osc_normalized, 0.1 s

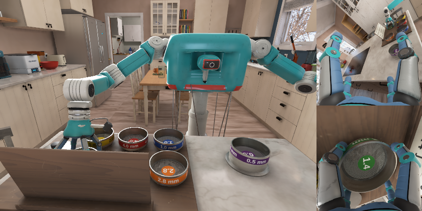R 619 -460 43, 33 1 -94, 68 -69 23, 111, tips 0 -63 124, 62 0 124, 0 61 124, -62 0 123. L 415 401 339, 47 -88 -9, -88 -47 -3, 126, tips 0 73 123, 73 0 123, 0 -73 123, -73 0 123. Base. Camera 1006 -193 375, -93 -7 -35, -7 100 0

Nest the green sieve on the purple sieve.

[-0.006, 0.000, 0.058, 0.000, 0.000, 0.000, -0.52, 0.000, 0.000, 0.000, 0.000, 0.000, 0.000, 0.000, 0.000, 0.000, 0.000, 0.000, 0.000, 0.000, 0.000, 0.000, 0.000, 0.000, 0.000, -1.00, 0.000, 0.000, 0.000, 0.000, 0.000, 0.000, 0.000, 0.000, 0.000, 0.000, 0.000, 0.000, 0.000, 0.000, 0.000]
